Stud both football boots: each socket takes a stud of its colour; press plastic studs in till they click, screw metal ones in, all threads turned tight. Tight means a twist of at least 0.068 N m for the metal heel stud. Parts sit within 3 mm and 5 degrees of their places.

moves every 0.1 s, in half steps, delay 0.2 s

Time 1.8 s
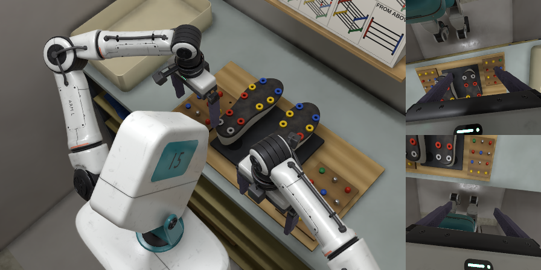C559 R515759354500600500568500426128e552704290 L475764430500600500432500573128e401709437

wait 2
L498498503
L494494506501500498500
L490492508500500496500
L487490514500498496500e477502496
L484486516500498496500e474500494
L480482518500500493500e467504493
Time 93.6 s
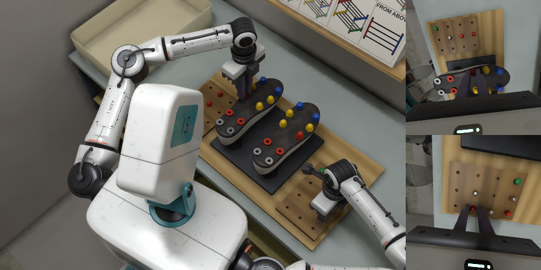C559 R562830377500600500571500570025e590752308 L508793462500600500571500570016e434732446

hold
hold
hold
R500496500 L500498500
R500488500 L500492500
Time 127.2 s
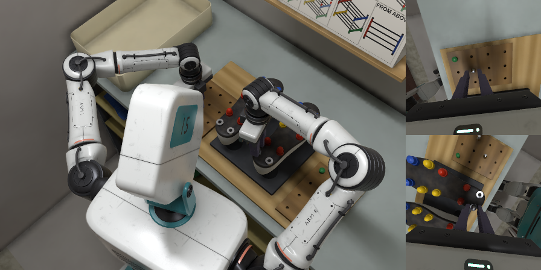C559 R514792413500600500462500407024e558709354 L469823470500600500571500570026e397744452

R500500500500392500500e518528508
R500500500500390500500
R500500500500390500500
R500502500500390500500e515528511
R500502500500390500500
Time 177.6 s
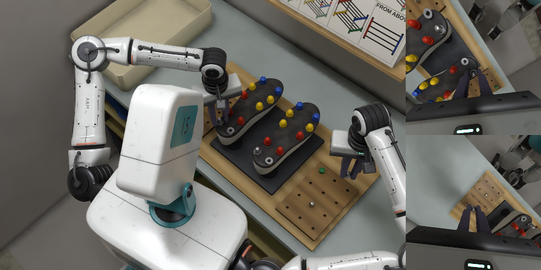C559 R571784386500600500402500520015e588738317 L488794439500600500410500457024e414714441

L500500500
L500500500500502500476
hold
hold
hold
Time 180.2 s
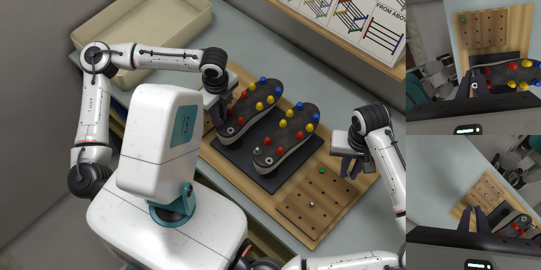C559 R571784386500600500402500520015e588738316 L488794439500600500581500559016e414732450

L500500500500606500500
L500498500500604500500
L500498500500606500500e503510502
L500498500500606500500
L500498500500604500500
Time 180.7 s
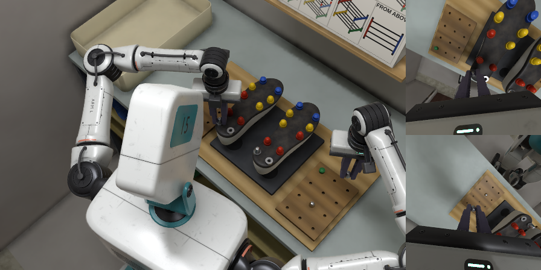C559 R571784386500600500402500520015e588738316 L488794439500600500594500466016e415736451

L498498499500606500500e505514503
L500498500500604500500
L500498500500590500500
L500498500500572500500e502504501
L500498500502540501500
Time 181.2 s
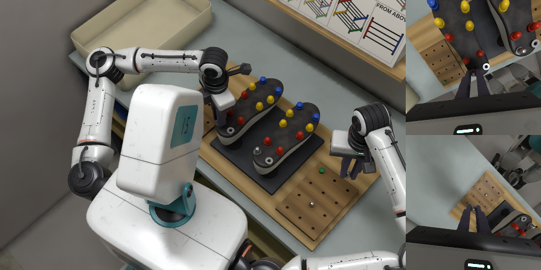C559 R571784386500600500402500520015e588738316 L488793439500600500530500405016e416741452

L500498500500514500500
hold
L500500500500500500500
L500500500500500500510
L500500500500500500509
hold
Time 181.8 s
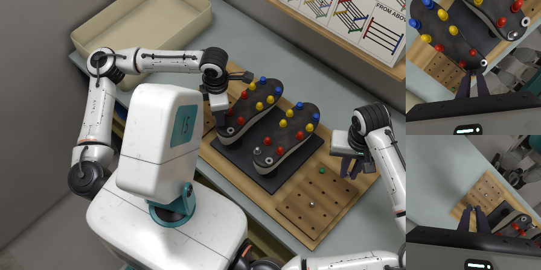C559 R571784386500600500402500520015e588738316 L488793439500600500512500401016e416740452

hold
R499500502 L500498500500498500500
R493500505 L500494500500494500500
R486500508 L500488500500488500500
R476500514 L500480500500482500500
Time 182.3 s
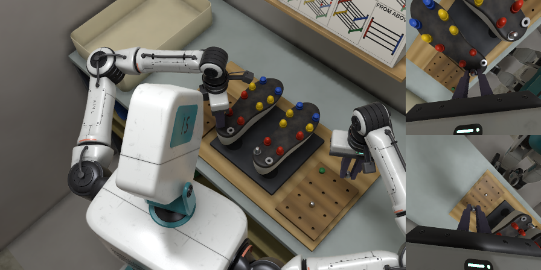C559 R570784387500600500402500520015e588738317 L488793439500600500514500401025e416740452

R465500521 L498472503500476500500
R451500529 L493468512500474500500
R442500536e488480544 L487468522500474500540
R432500541e483476553 L481476537500474500540
R425498544e480480562 L473488549500474500540
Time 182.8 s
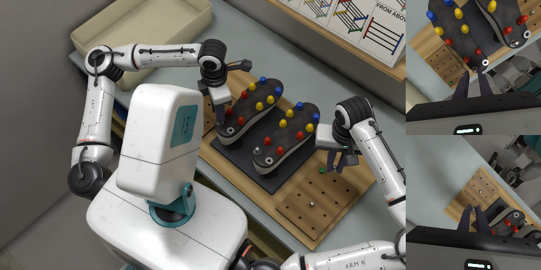C559 R560784393500600500402500520015e586735326 L487786442500600500535500406025e415737451

R419500548e474482568 L471496557500474500540
R417500551e470484571 L470500559500474500539
R417500551e463480571 L470500559500474500500
R415500550 L470500559502474501500
R415500550 L470500559502474501500
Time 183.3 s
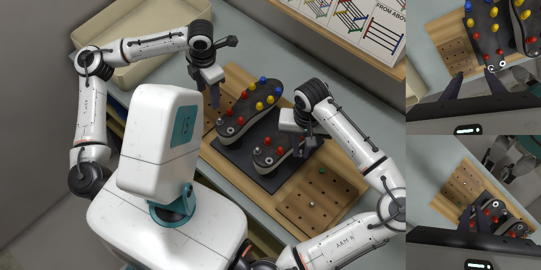C559 R538784406500600499402500520015e578729345 L480784456500600500557500418065e407737451

R417500551 L470500559500474500500e482498499
R418500549 L471502557500474500500
R418500549e441490561 L473500554502476501500
R421500549e437488556 L475500548502474501500
R425500544e439492550 L479500541500474500500
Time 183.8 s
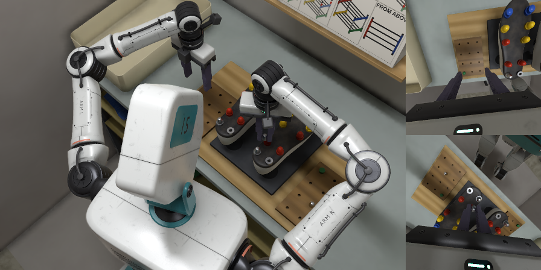C559 R515784420500600499402500520015e564726364 L472784472500600500575500434070e403738451

R433502540e443498543 L484500535501474498500
R442506536e449502535 L488500528502476501500
R456514528e463508527 L491498520502480501500
R471522518e477510519 L493500512500484500500
R485524510e489510510 L495500509500490500500
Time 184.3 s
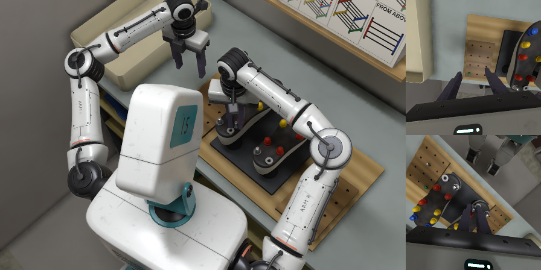C559 R498785430500600499402500520015e548726375 L467784481500600500588500453070e402738451

R494520503
R499514502 L501500503
R502508501
L500500500
hold
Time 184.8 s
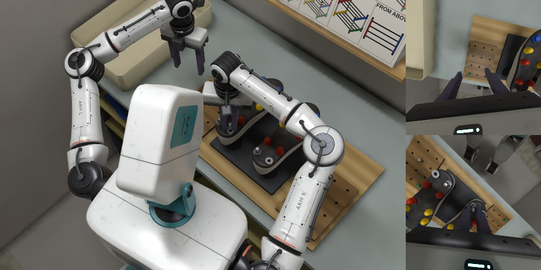C559 R496790431500600500402500520015e547728377 L467784482500600500590500457070e402738451

hold
R501500498500474500500
R500500500500446500500
R498500499500426500500e502510504
R500500500500414500500
R500500500500420500500
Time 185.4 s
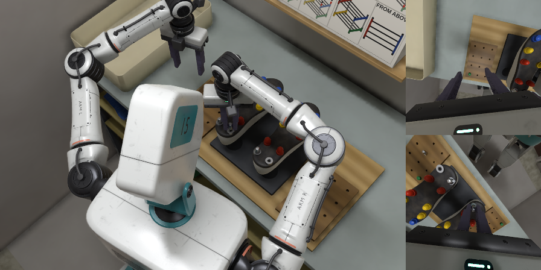C559 R496790431500600500400500494015e548730377 L467784482500600500590500457070e402738451

R500502500500436500500e501508503
R500504500500464500500
R498508499
R500510500
R500510500500500500500
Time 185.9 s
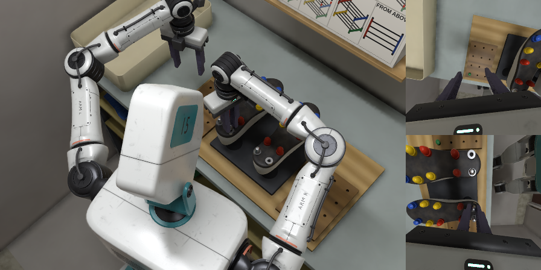C559 R496791431500600500418500442015e548732378 L466784482500600500590500457070e402738451

R500510500
R500510500
R500508500
R500506500500504500500
R500506500500528500500
